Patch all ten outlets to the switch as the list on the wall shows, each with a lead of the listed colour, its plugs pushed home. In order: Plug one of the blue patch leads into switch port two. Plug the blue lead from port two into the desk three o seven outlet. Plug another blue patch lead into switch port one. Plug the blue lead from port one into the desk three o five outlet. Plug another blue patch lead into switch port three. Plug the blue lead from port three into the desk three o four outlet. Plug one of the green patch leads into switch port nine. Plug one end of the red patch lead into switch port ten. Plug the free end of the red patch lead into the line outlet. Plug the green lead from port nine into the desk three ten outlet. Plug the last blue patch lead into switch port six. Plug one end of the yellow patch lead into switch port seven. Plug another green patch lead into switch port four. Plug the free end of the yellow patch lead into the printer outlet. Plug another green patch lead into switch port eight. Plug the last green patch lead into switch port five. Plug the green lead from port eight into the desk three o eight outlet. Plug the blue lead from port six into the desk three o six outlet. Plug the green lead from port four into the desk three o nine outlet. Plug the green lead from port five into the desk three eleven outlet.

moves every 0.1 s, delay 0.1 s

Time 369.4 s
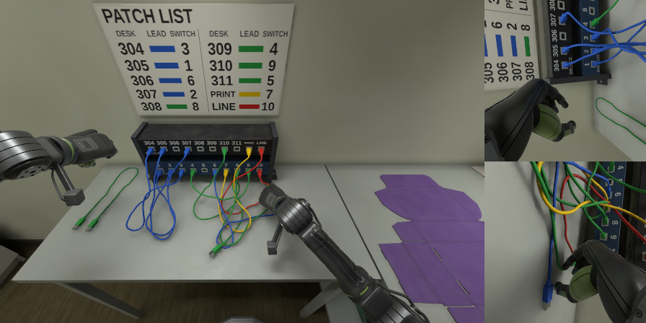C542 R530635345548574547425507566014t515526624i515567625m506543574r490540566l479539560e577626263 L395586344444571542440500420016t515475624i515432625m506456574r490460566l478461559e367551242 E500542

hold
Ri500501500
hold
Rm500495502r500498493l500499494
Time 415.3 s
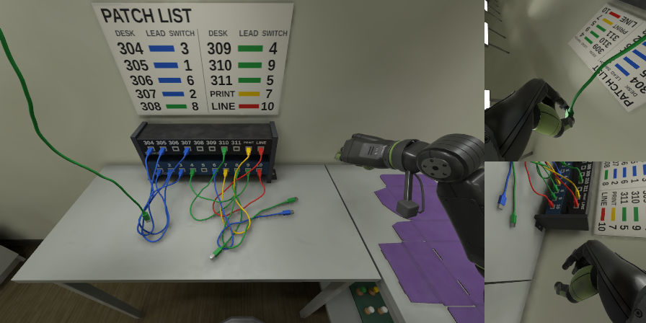C542 R575587347532571563411500545015t515526624i515568625m506543575r490540566l479539560e616598261 L419481326475491597403497475002t516466624i516443626m507455563r490457556l478458551e375546267 E500542

hold
hold
hold
hold
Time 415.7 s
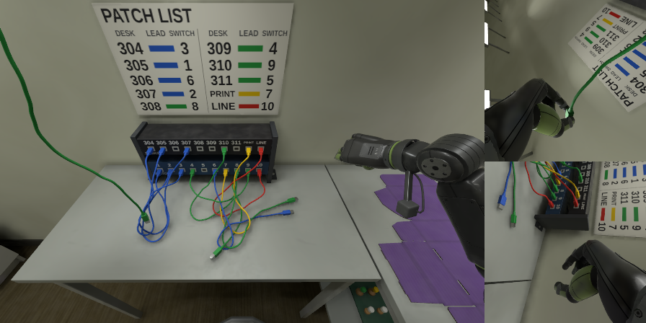C542 R575587347532571563411500545015t515526624i515568625m506543575r490540566l479539560e616598261 L419481326475491597403497475002t516466624i516443626m507455563r490457556l478458551e375546267 E500542

hold
hold
hold
hold
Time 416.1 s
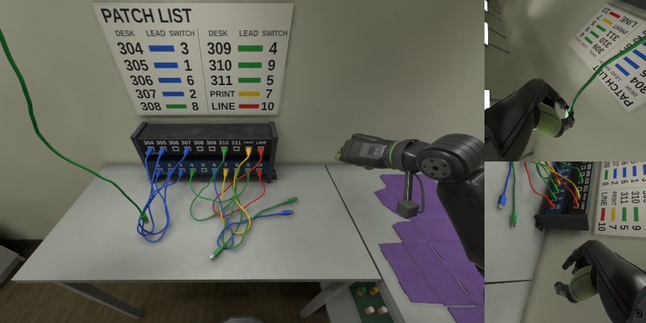C542 R575587347532571563411500545015t515526624i515568625m506543575r490540566l479539560e616598261 L419481326475491597403497475002t516466624i516443626m507455563r490457556l478458551e375546267 E500542

hold
hold
hold
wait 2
L486501503500498500500
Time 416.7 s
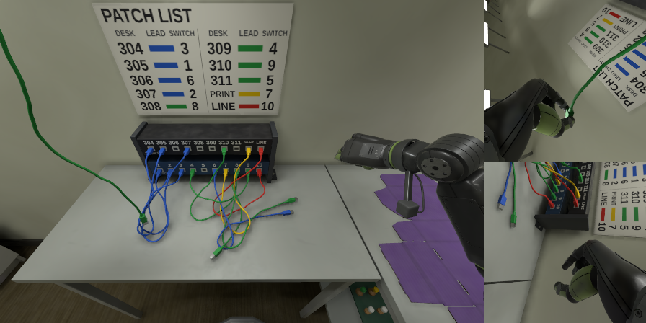C542 R575587347532571563411500545015t515526624i515568625m506543575r490540566l479539560e616598261 L419481326475491597403497475002t516466624i516443626m507455563r490457556l478458551e375546267 E500542

L471502507500496500500
L464503508500495500500
L465503507500495500500t502484495i503516494
L466503507500495500500t501490497i502511496
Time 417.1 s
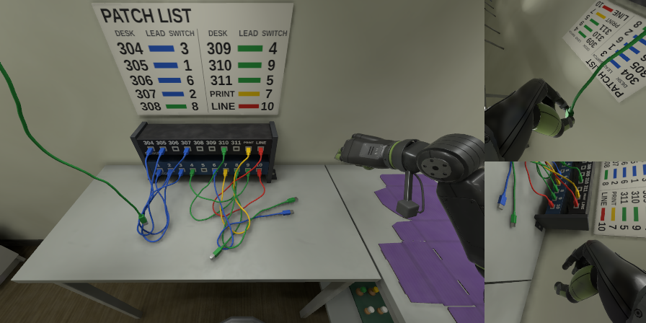C542 R575587347532571563411500545015t515526624i515568625m506543575r490540566l479539560e617598261 L406482329470491595405497469002t516466624i516443626m507455563r490457556l478458551e372550261 E500542

L467503508500495500500t500492498i501509497
L467503509500495500500
L467503508500495500500
L467502508500495500500t501491497
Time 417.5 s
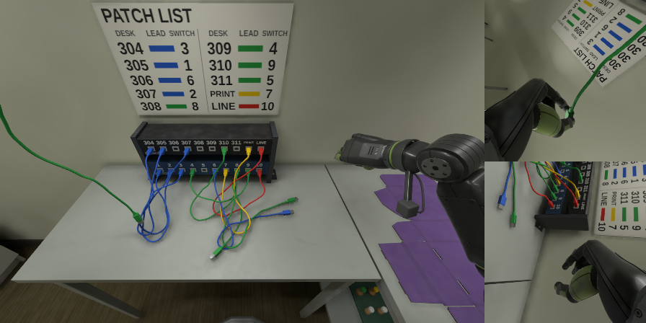C542 R575587347532571563411500545015t515526624i515568625m506543575r490540566l479539560e617598261 L391484333463492592407497463003t515467624i516443626m507455563r490457556l478458551e370552256 E500542

L467502508500495500500
L467503508501495500500
L467504508500495500500
L469508507499495500500e497502490
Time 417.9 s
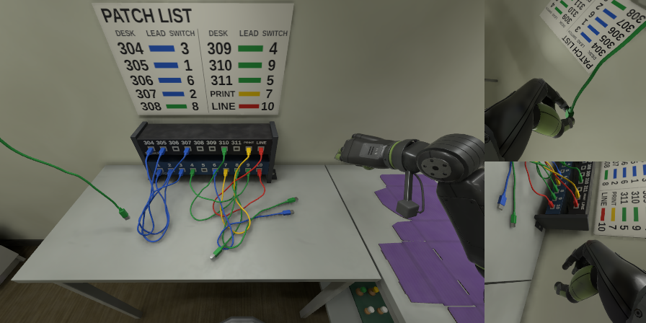C542 R575587347532571563411500545015t515526624i515568625m506543575r490540566l479539560e617598261 L375486336456491590410497456003t515467624i516443626m507455563r490457556l478458551e369553254 E500542

L473514507499496499500
L479522505499496499500
L486527502499497499500
L493530500498498499500
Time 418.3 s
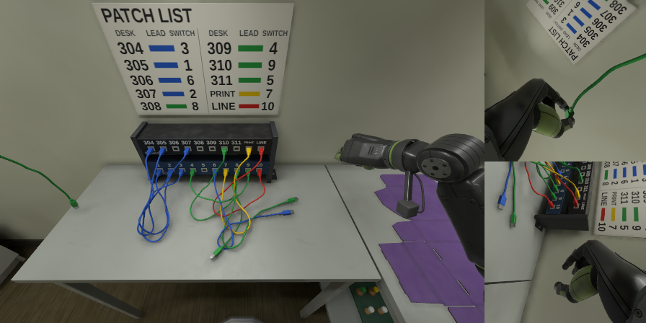C542 R575587347532571563411500545015t515526624i515568625m506543575r490540566l479539560e617598261 L364494339451493587413497450003t515467624i516443626m507455563r490457556l478458551e367555243 E500542

L498532499498499499500
L502533498497499498500
L504534497497499498500t501490498i502510497
L507535497496500497500t501491498i501509497
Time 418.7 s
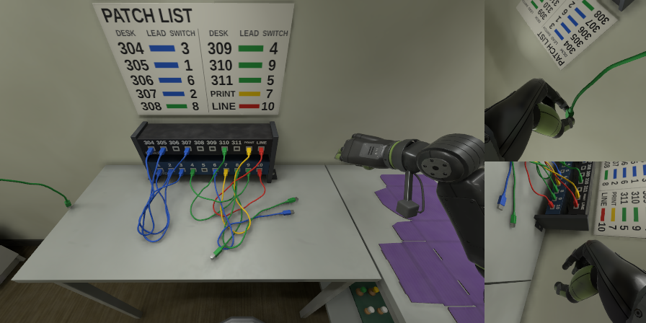C542 R575587347532571563411500545015t515526624i515568625m506543575r490540566l479539560e617598261 L363508339448497586414497448003t515467624i516443626m507455563r490457556l478458551e367546222 E500542

L510536497495501497500
L514537496495501497500
L518537494494501497500
L522537493493502496500
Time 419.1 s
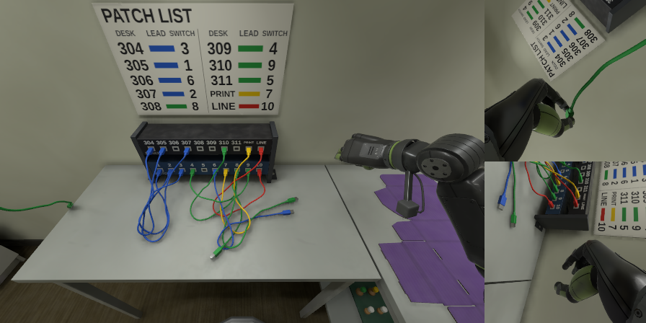C542 R575587347532571563411500545015t515526624i515568625m506543575r490540566l479539560e617598261 L367525338449505586414498449003t515467624i516442626m507455563r490457556l478458551e370542213 E500542

L524536494493502496500
L528535494493503496500
L532533493492503495500e506481495
L536531493491504495500e508473499
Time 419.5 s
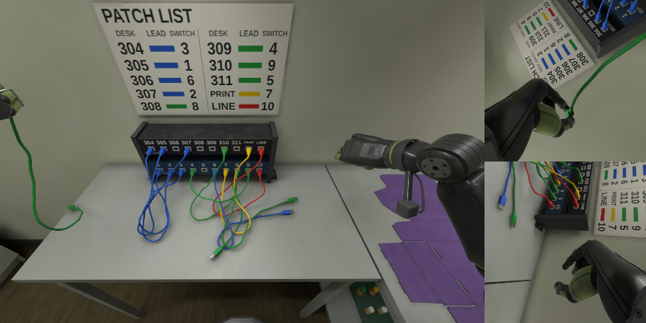C542 R575587347532571563411500545015t515526624i515568625m506543575r490540566l479539560e617597261 L379542335453517586412498452003t515467624i516442626m507455563r490457556l478458551e372535209 E500542

L539529494490504495500e510466504
L542529494490505495500e508473509
L544528494491506495500e496501512
L544527495491506496500e487524517
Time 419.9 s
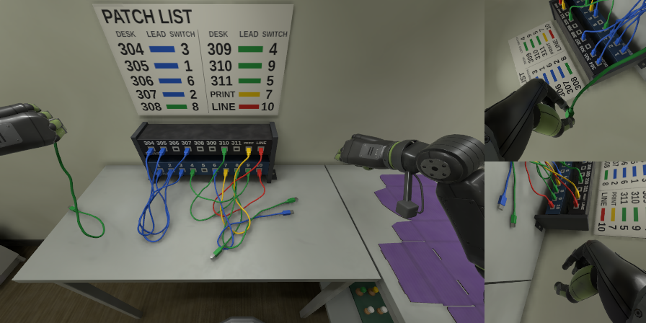C542 R575587347532571563411500545015t515526624i515568625m506543575r490540566l479539560e616598261 L399558333462535585409498460003t515467624i516442626m507455563r490457556l478458551e373527212 E500542

L543525497492506496500
L544524500492507497500
L545521502493508498500
L547519505493509498500
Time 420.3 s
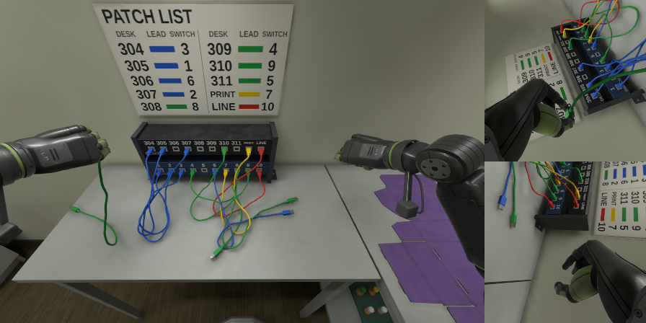C542 R575587347532571563411500545015t515526624i515568625m506543575r490540566l479539560e617598261 L419570333472546584405498469003t515467624i516442626m507455563r490457556l478458551e367542224 E500542

L548517507494510498500
L547517508495511499500
L546516509496512499500
L546516509496512499500
